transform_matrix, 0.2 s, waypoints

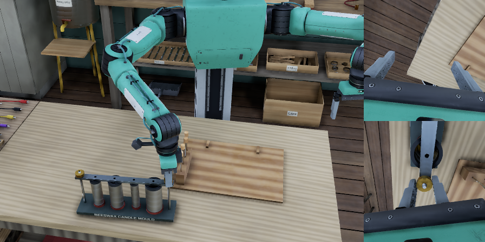R 767 -275 936, 0 1 -100, -100 -6 0, 30. L 622 356 1048, 0 0 -100, 0 -100 0, 110. Camera 1808 -307 1923, -81 6 -59, 8 100 -1
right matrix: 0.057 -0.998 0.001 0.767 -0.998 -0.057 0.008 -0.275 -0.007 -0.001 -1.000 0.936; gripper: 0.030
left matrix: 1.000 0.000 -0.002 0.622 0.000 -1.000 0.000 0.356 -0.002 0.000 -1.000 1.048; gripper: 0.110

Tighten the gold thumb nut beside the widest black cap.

right matrix: 0.051 -0.999 0.004 0.769 -0.999 -0.051 0.010 -0.274 -0.010 -0.005 -1.000 0.935; gripper: 0.000
left matrix: 1.000 -0.001 -0.003 0.623 -0.001 -1.000 -0.001 0.356 -0.003 0.001 -1.000 1.048
